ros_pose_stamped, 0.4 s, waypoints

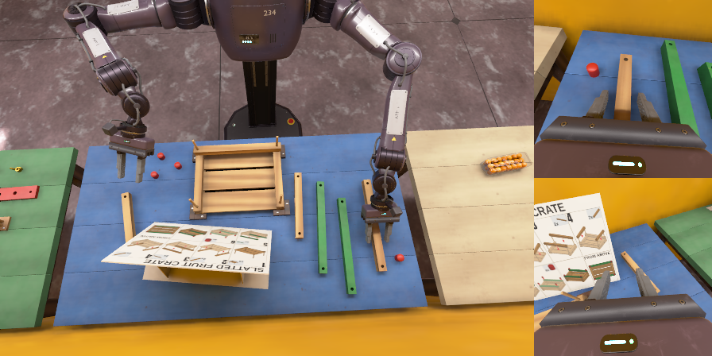R 577 -405 225, 78 -25 -58, -30 -95 0, 46. L 775 363 24, 77 -1 -64, -1 -100 0, 52. Base. Camera 887 -13 975, -35 1 -94, 6 100 -1
right_pose: {position: {x: 0.5770, y: -0.4048, z: 0.2249}, orientation: {x: 0.878, y: -0.135, z: 0.454, w: 0.072}}
right_gripper: {position: 0.0462}
left_pose: {position: {x: 0.7749, y: 0.3635, z: 0.0242}, orientation: {x: 0.907, y: -0.006, z: 0.422, w: 0.002}}
left_gripper: {position: 0.0524}
base: {forward: 0.0000, left: 0.0000, turn_left: 0.000}

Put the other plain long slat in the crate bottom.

right_pose: {position: {x: 0.5767, y: -0.4048, z: 0.2251}, orientation: {x: 0.878, y: -0.135, z: 0.454, w: 0.072}}
left_pose: {position: {x: 0.7756, y: 0.3627, z: 0.0207}, orientation: {x: 0.907, y: -0.006, z: 0.422, w: 0.002}}
left_gripper: {position: 0.0124}
base: {forward: 0.0000, left: -0.0001, turn_left: 0.000}
